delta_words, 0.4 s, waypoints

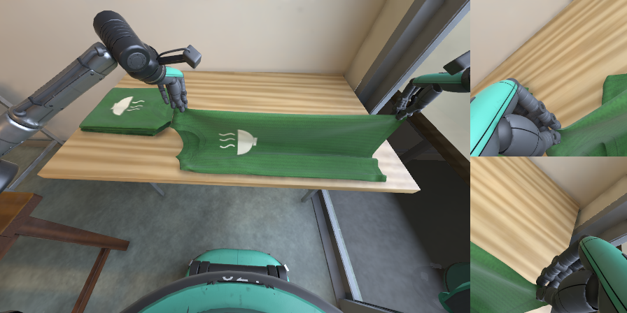R 460 291 355, 1 100 -1, 5 1 100, 0, tips 15 39 125, 22 53 126, 4 53 126, -13 47 122, -28 49 109. L -160 291 394, -1 100 0, -3 0 -100, 0, tips 15 -39 125, 21 -52 126, 4 -49 126, -12 -47 121, -28 -49 109. Base. Head 3 46. Camera 1260, -1 81 58, 100 1 0

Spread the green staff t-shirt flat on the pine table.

R left 2 up 28 near 31 tipaway 0t507546473i497475487m501486492r500500500l500500500 L left 1 up 28 near 32 tipaway 0t507457474i497527486m501514492r500500500 B500500500
